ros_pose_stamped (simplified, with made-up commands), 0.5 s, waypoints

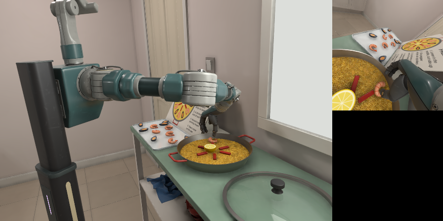R 454 -354 72, 0 1 -100, 32 95 1, 43, tips 14 17 125, 24 75 126, 6 75 126, -10 42 60, -22 40 54. Base. Camera -451 -848 475, 75 61 -27, 61 -79 -7
pose: {position: {x: 0.4543, y: -0.3545, z: 0.0720}, orientation: {x: -0.164, y: -0.986, z: -0.005, w: 0.001}}
gripper: {position: 0.0432}
thumb: {thumb_x: 0.0141, thumb_y: 0.0169, thumb_z: 0.1245}
index: {index_x: 0.0241, index_y: 0.0751, index_z: 0.1256}
middle: {middle_x: 0.0059, middle_y: 0.0751, middle_z: 0.1255}
ring: {ring_x: -0.0096, ring_y: 0.0417, ring_z: 0.0598}
little: {little_x: -0.0216, little_y: 0.0401, little_z: 0.0542}
base: {forward: 0.0000, left: 0.0000, turn_left: 0.000}

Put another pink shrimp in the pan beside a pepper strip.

pose: {position: {x: 0.4435, y: -0.1526, z: 0.0833}, orientation: {x: 0.107, y: -0.994, z: -0.004, w: 0.004}}
gripper: {position: 0.0434}
thumb: {thumb_x: 0.0143, thumb_y: 0.0172, thumb_z: 0.1244}
index: {index_x: 0.0240, index_y: 0.0750, index_z: 0.1256}
middle: {middle_x: 0.0059, middle_y: 0.0750, middle_z: 0.1255}
ring: {ring_x: -0.0096, ring_y: 0.0416, ring_z: 0.0645}
little: {little_x: -0.0212, little_y: 0.0389, little_z: 0.0592}
base: {forward: -0.0001, left: 0.0001, turn_left: 0.000}
